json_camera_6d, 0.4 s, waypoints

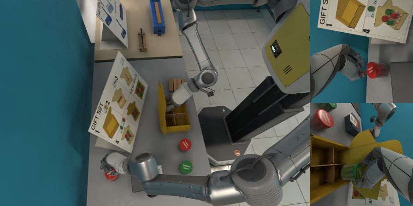R 68 -9 888, -48 9 87, -63 66 -41, 33, tips 13 17 134, 17 84 135, 7 48 68, -11 47 60. L -193 294 774, -43 72 55, 75 62 -23, 14, tips 16 -36 134, 25 -66 135, 7 -66 135, -11 -44 71. Base. Camera 1734, 5 -46 -89
{"right": {"position": [0.068, -0.009, 0.888], "rotation": [0.616, 0.743, 0.263, -0.626, 0.664, -0.410], "gripper": 0.033, "thumb": [0.013, 0.017, 0.134], "index": [0.017, 0.084, 0.135], "middle": [0.007, 0.048, 0.068], "ring": [-0.011, 0.047, 0.060]}, "left": {"position": [-0.193, 0.294, 0.774], "rotation": [0.508, -0.313, 0.802, 0.749, 0.621, -0.232], "gripper": 0.014, "thumb": [0.016, -0.036, 0.134], "index": [0.025, -0.066, 0.135], "middle": [0.007, -0.066, 0.135], "ring": [-0.011, -0.044, 0.071]}, "base": [0.000, 0.000, 0.000]}

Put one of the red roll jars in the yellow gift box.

{"right": {"position": [0.068, -0.009, 0.888], "rotation": [0.616, 0.743, 0.263, -0.626, 0.664, -0.410], "gripper": 0.018, "thumb": [0.011, 0.035, 0.131], "index": [0.018, 0.067, 0.133], "middle": [0.007, 0.048, 0.068], "ring": [-0.011, 0.047, 0.060]}, "left": {"position": [-0.192, 0.294, 0.774], "rotation": [0.509, -0.313, 0.802, 0.749, 0.620, -0.233], "gripper": 0.048, "thumb": [0.011, -0.003, 0.136], "index": [0.020, -0.102, 0.137], "middle": [0.006, -0.046, 0.100], "ring": [-0.011, -0.044, 0.071]}, "base": [0.000, 0.000, 0.000]}
